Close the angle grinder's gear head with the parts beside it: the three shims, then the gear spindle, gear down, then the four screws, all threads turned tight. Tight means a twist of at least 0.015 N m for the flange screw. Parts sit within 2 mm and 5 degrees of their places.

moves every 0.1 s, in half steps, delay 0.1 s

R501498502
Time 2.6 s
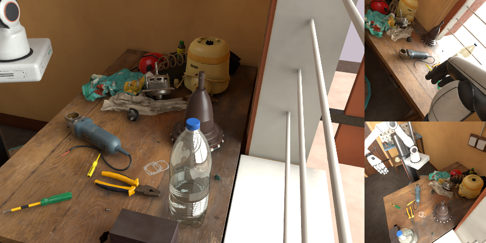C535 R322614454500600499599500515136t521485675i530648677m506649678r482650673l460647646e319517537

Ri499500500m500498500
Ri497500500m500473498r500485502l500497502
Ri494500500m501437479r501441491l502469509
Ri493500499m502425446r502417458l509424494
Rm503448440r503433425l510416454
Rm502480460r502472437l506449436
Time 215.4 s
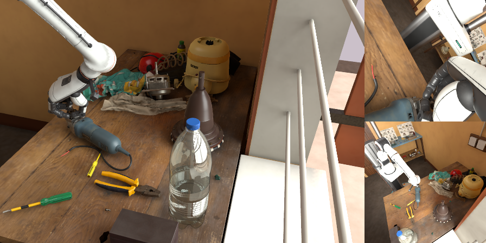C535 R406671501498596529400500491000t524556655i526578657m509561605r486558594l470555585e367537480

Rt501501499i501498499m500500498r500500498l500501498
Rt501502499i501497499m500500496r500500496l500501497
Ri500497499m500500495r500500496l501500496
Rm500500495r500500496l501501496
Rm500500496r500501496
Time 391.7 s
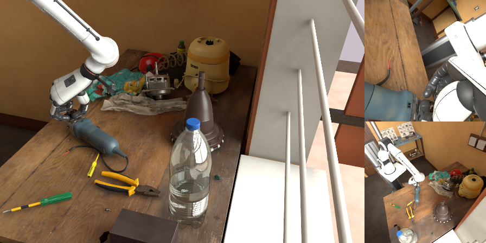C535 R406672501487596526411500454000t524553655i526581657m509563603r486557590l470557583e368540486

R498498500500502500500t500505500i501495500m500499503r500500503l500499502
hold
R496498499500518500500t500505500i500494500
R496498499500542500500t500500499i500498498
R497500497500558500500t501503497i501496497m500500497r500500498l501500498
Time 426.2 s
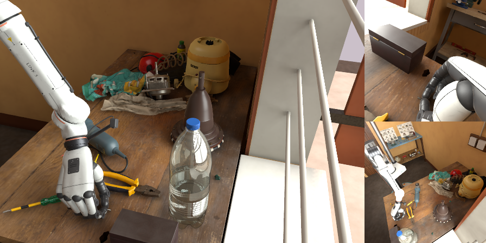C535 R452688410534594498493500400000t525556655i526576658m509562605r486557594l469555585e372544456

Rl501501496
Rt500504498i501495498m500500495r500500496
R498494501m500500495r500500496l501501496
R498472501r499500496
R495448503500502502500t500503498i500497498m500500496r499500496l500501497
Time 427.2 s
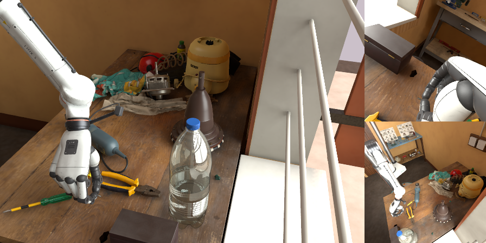C535 R442677415513599498480501402000t524555655i526575657m509562594r486559584l469558576e367538460

R436494538519528550500i501496498m500501498r499501498
R431494541523530551500l501501498
R429494541527530551500r500501498
R425494538529530550500m500500499
R425496538532532547500
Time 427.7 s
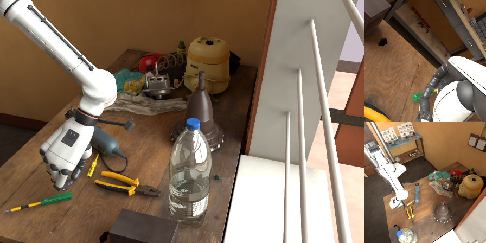C535 R422675426471593521452505412000t525555655i527575657m510563592r486560582l469559574e373546458

R423498538537532545500
R422500535539532544500
R420502535541532542500
R422504537542530539500
R428516535540528532500
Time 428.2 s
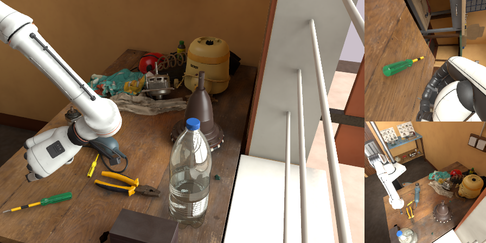C535 R400674438452564561426509433000t525555655i527575657m510563592r486560582l469559574e378558447

R440530527535524527500
R464540514521514515500
R484542507
R495526503502500500500i500497498
hold
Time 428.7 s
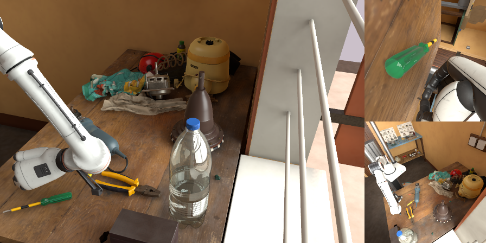C535 R392682443453546575418510443000t525555655i527575657m510563592r486560582l469559574e381569441

Ri500497499
Rt500503499i500498499m500500502r500500501l500499501
Rm499499503r500499502l501499502
R500500500m499499503r500499503l501499502
R500502500m500500502l501500502
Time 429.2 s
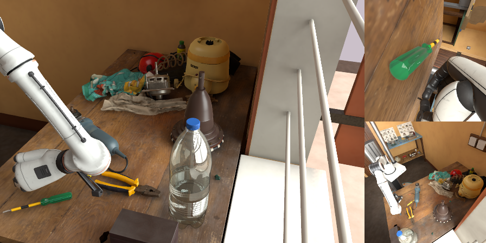C535 R392682443453547575418510443000t525555655i526575657m509562594r486559584l470557576e381569441

R498504501
R498504501
R498502501
R498502500
R498502500
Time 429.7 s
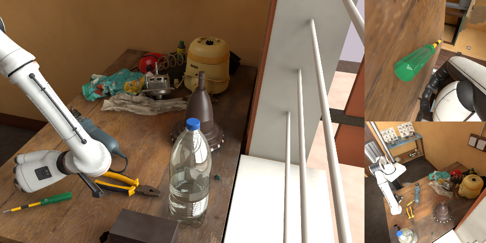C535 R392683443453546575418510443000t525555655i526575657m509562595r486559585l470558577e381570441

R498504500
R498504501
R498504501
hold
R498498500
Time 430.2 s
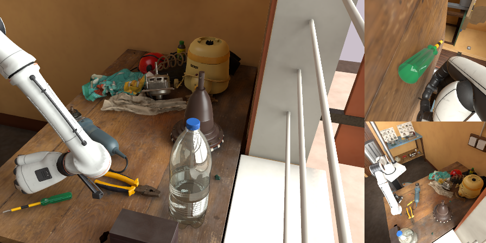C535 R392684443453547575418510443000t524555655i526575657m509562595r486559585l470558577e382571441

hold
R498498501
hold
hold
hold
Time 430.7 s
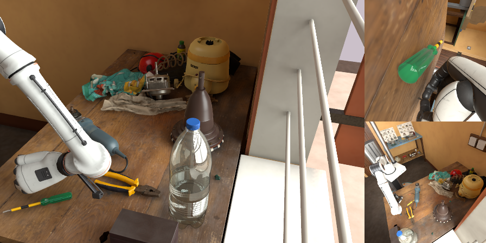C535 R392684443453547575418510443000t524555655i526575657m509562595r486559585l470558577e382571441

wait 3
R498500500
hold
R498500500498500500500
R500500500495500497500
R498498501492500492500
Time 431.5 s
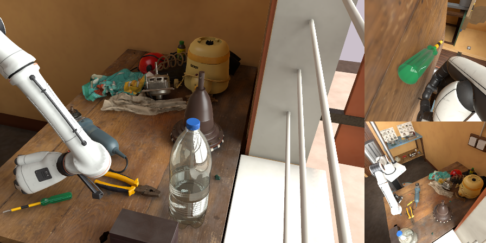C535 R392684443454547575418510443000t524555655i526575657m509562595r486559585l470558577e381570441

R498498501486500489500
R498496501479502485500
R497496503475502482500
R495496503475502482500
R495498503473500482500
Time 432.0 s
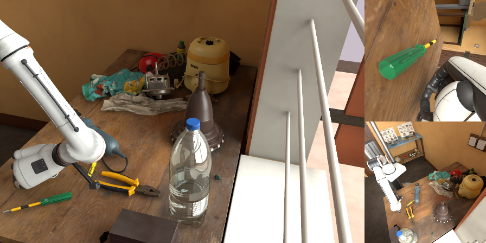C535 R392685443462565566419511442000t524555655i526576657m509562595r486559585l470558577e377557445

R495498503473500482500
R497496505477502482500
R497498503481502485500
R498498501486500491500
hold
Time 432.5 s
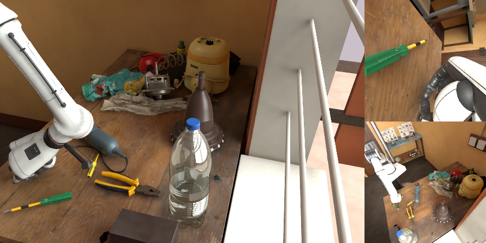C535 R392686443475582551420511441000t524555654i526576657m509562595r486559585l470558577e371545451

Rt502503499m500500501r500500501
R498500500500500500500
Rr500500499
Rm500500499
R498492501t501504498i500496498l500500499
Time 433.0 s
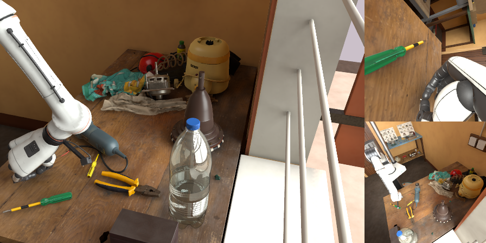C535 R392686443475583549420511441000t525555655i526575657m510562596r486559585l470558577e371545452

R498472501m500500498r500501498l500500498
R498466500i501496499m500501498
R498480500
Rm500500498r499501499l501501499
hold
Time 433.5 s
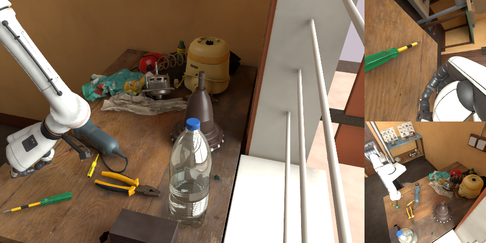C535 R392681443475583549420511441000t525555655i527575657m510563593r486560583l469558575e368542452

Rr500500499
R501486504500498500500r500500499l500500499
R503464515500494498500
R511450540501484496500
R523452579501470494500
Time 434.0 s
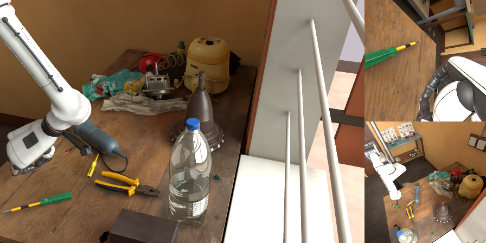C535 R393676445474584549422512438000t525555655i527575657m510563592r486560582l469558574e365537456

R532460608500460492500
R536464619502454490500
R534466617504454491500
R536466617506454491500
R535466621507454489500
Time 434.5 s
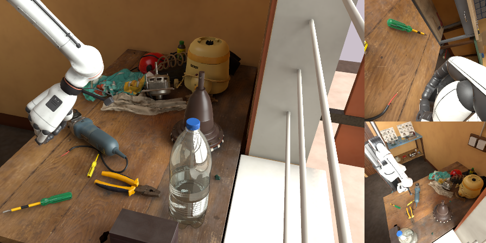C535 R402665475464586537454518413000t525555655i527575657m510563592r486560582l469558574e361531478

R534468619509454490500
R533474614510456492500
R530490599508462494500
R524512575507472496500
R510534537507486497500
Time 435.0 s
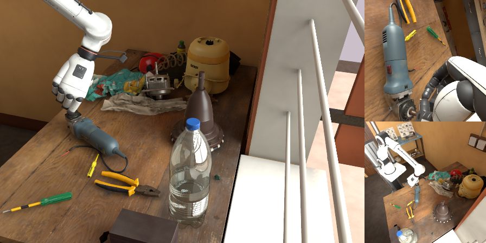C535 R410660504457587525494525403000t525555655i527575657m510563592r486560582l469558574e358533493

R501538506
R499520496
hold
hold
R499498498500500498500
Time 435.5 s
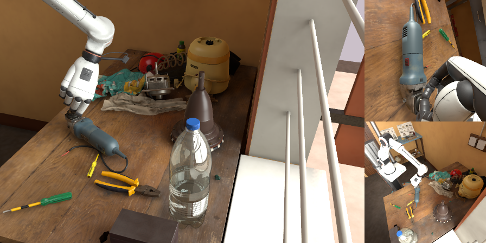C535 R411666507456586525498527404000t525555655i527575657m510563592r486560582l469558574e360535493

hold
hold
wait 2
R499500496
hold
hold
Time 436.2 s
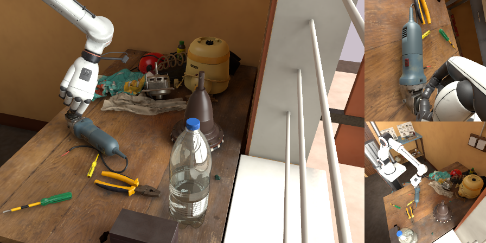C535 R411666507457587525498527404000t525555655i527575657m510563592r486560582l469558574e360534493

hold
R500506502
R500514502
R500512502
hold
hold
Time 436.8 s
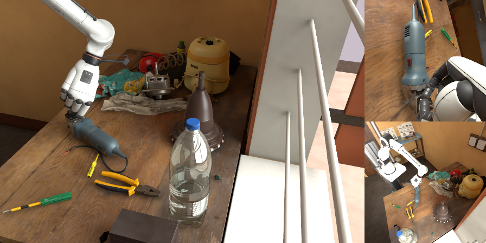C535 R411668507457587525498527404000t525555655i527575657m510563592r486560582l469558574e361536494

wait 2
R499500498
R499502498
R499502498
R499502498
R499502498
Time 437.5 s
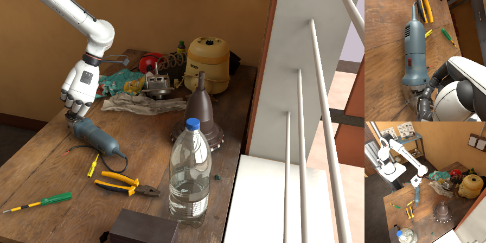C535 R411669507457587525498527404000t525555655i527575657m510563592r486560582l469558574e362536494

R498502500
R498502500
hold
R499502498
hold
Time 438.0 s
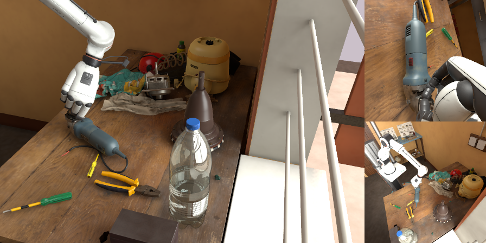C535 R411670507457587525498527404000t525555655i527575657m510563592r486560582l469558574e362536494

R499502498
R498502500
R498502500
R499498498
hold
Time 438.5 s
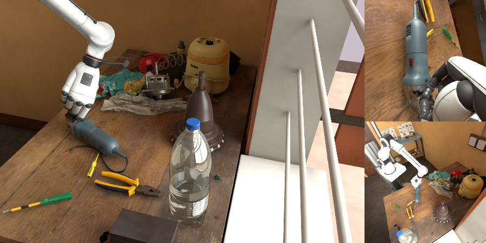C535 R411670507457587525498527404000t525554655i527575657m510563592r486560582l469558574e362537494

hold
hold
hold
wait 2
R498498500496500499500
R498498501486498497500
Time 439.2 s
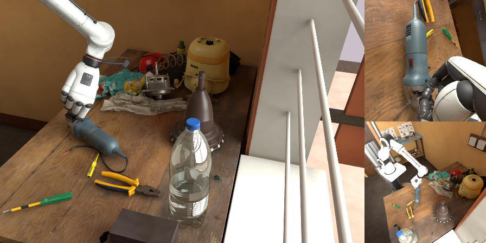C535 R411670507457587525498526404000t525554655i527575657m510563592r486560582l469558574e362537494

R499498504479496495500
R499500504477494493500
R497500503475494492500
R496500501475496494500
R498500501481496495500
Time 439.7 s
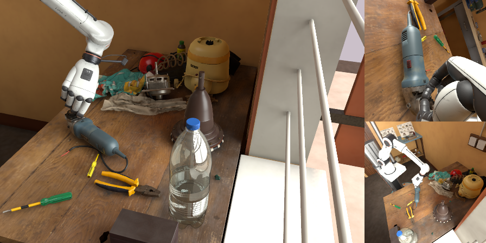C535 R411671507461592505503506400000t525554655i527575657m510563592r486560582l469558574e362540502

R500502500
hold
R499502498
hold
R497500497
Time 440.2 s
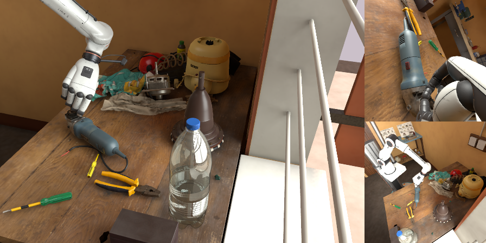C535 R412671507463593498504500400000t525554655i527574657m510563592r486560582l469558574e362541504

hold
R495498497
hold
R497500495
hold
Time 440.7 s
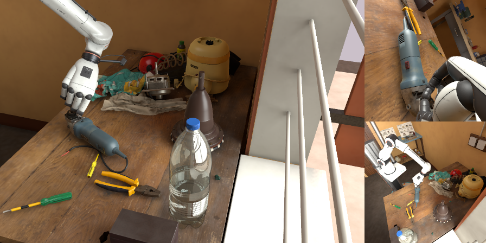C535 R411671507463593498504500400000t525554655i527574657m510563592r486560582l469558574e362541504

R501500496
hold
hold
R500498498
hold
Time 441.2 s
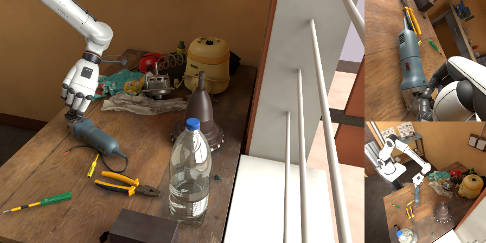C535 R411671507463593498504500400000t525554655i527574657m510563592r486560582l469558574e362541504

R498500500
hold
hold
R497500497
hold
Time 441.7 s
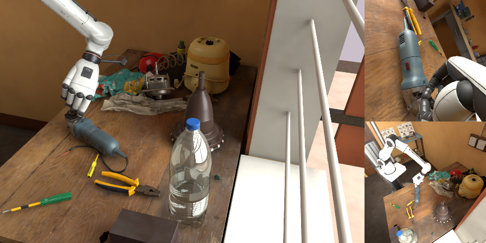C535 R412671507463593498504500400000t525554655i527574657m510563592r486560582l469558574e362541504

hold
Ri500498499
Rt501502499i500499499
Rt500499500i500501500
Rt500498500
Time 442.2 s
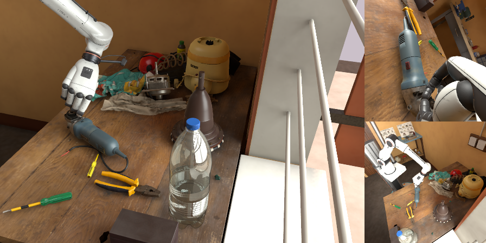C535 R411671507463593498504500400000t525554655i527575657m510563592r486560582l469558574e362541504

Rt500497500i500502500
Rt500497500i500503500
Ri499505500m500500502r500499502l500499502
Rt500501500i499505500m500499507r500500504l500500504
Ri499503500m499500509r500500505l500500505
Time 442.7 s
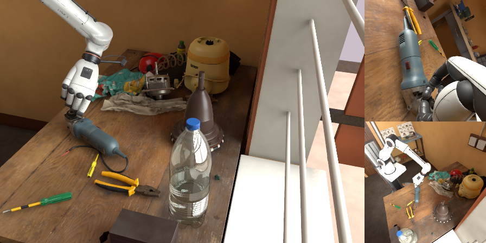C535 R411671507463593498504500400000t524551655i526579657m510562593r486559583l469558575e362541504

Rm499500504r500500505l500500504
R500496498m500500503r500500504
R500494498m500500503r500500503l501500502
R499492498r500500503l501500502
Rm500500503
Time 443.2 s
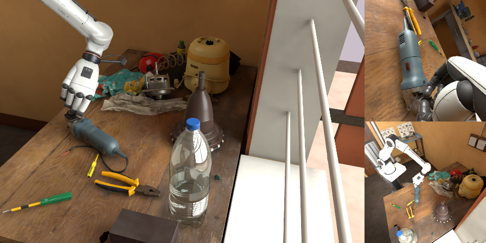C535 R412671507463593499504500400000t525552655i526582657m509562602r486560590l469558581e362541504

R498496500m500500503r500499502l500499502
hold
Rr500499501l501499501
Rr500499501l501499501
R499496494495500495500r500499501
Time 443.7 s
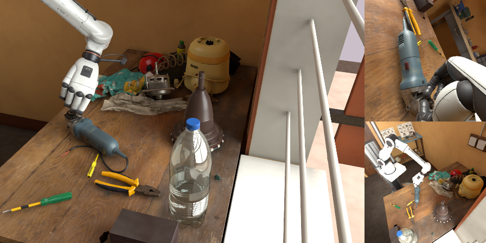C535 R411670507463593498504500400000t525552655i526582657m509562605r486558593l469556584e362540504

R502490490490498489500r500499501l501499501
R502492492491498488500
R502496492490498489500
hold
R501498496499500498500
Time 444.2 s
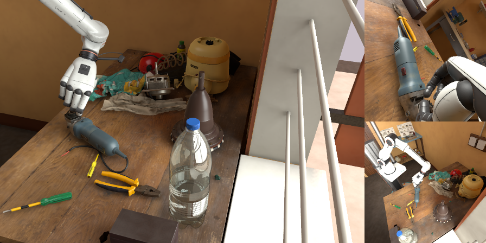C535 R413669505471595491505492400000t525552655i526582657m509562605r486557594l470555585e360540505

hold
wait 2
R496500499
R496502499
R499502498
R499502498
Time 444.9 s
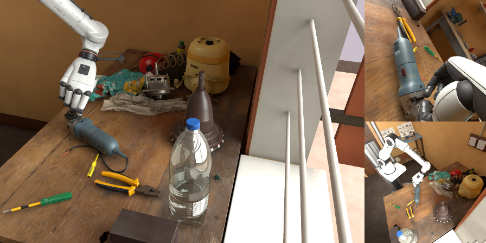C535 R413670505471595491505492400000t525552655i526582657m509562605r486557594l470555585e360540505

R499502498
R499502498
R499502498
R499498498
hold
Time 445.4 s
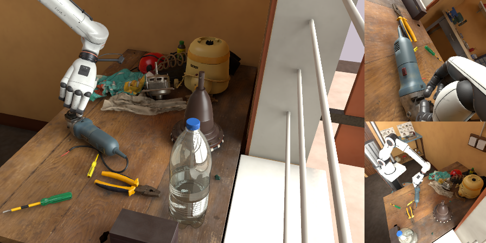C535 R413670505471595491505492400000t524552655i526582657m509562605r486557594l470555585e360540505

hold
hold
hold
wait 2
R498500500
hold
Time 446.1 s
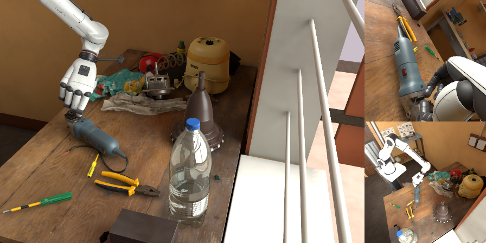C535 R413670505471595491505492400000t524552655i526582657m509562605r486557594l470555585e360540505

R499502498
R499504498
R499498498
hold
hold
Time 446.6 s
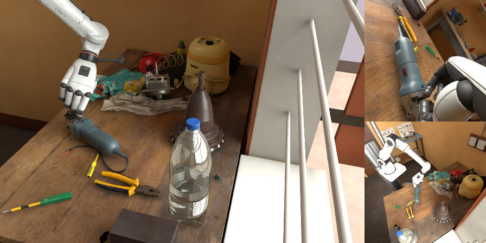C535 R413670505471595491505492400000t524552655i526582657m509562605r486557594l470555585e360540505

hold
hold
hold
hold
hold
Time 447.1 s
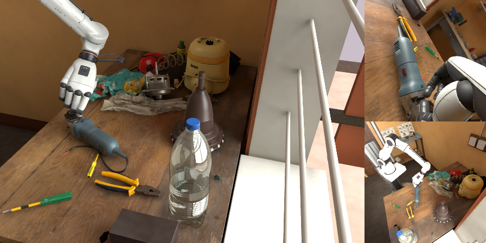C535 R413670505471595491505492400000t524552655i526582657m509562605r486557594l470555585e360540505

hold
hold
R499500498
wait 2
R497496503504500501500
R494494509510502500500
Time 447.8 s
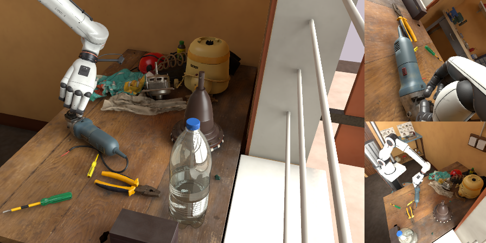C535 R413670505471595491505492400000t524552655i526582657m509562605r486557594l470555585e360540505

R494496509513502499500
R494498507510502500500
hold
hold
hold
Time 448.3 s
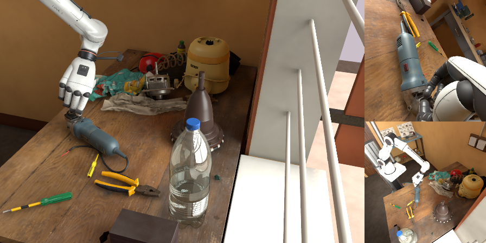C535 R412670508471596498504499400000t524552655i526582657m509562605r486557594l470555585e359538504

hold
R499502498
hold
R498502500
R498502500
hold
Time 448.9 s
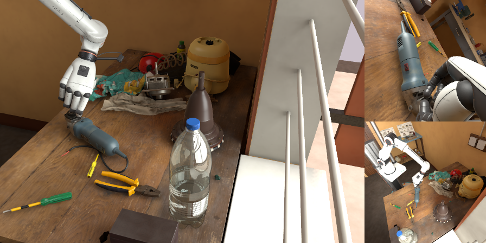C535 R412671508471596498504499400000t524552655i526582657m509562605r486557594l470555585e359538504

hold
hold
Rt500505500i501495500
hold
Ri501494500
Rt500499499i500499499
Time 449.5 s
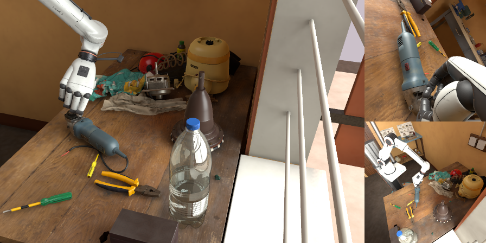C535 R412671508471596498504499400000t524556655i526578658m509562605r486557594l470555585e359538504

Rt500502498i500497497m500500499r500500499l500500499
Rm500500496r500500496l500500496
Ri500497499m500500495l501500496
Rm500500495r500500496l501501496
Rm500500495r500500496l501501497
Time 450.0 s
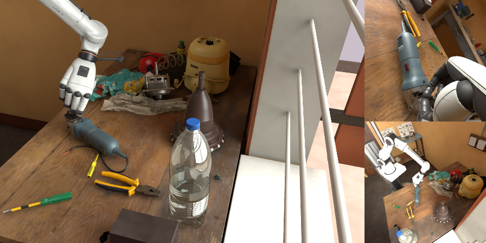C535 R412671508471596498504499400000t524555655i526577657m509562600r486557589l470556580e359538504

Rm500500496r500500496l500501497
Rm500501496r500501497l500501497
R496498499t501505497i501495497m500501497r500501497
R492498498t501506497m500501496r500501497l500501497
R492498498502510499500i501494497m500501496r499501497
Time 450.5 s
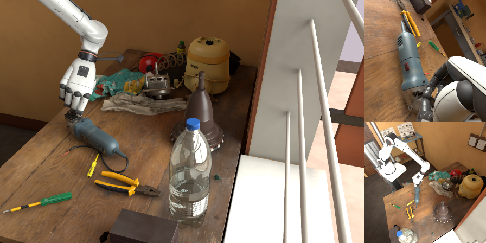C535 R411671508471596498504499400000t524555655i526578657m509563593r486558584l470557576e359538504

R495498497502524499500r499501497l500501498
R497500497500534500500m500500498r500501497l500501498
R497500497500538502500r500502498l500501498
R497498497500538500500
R497500497500538500500m500501499r499502499
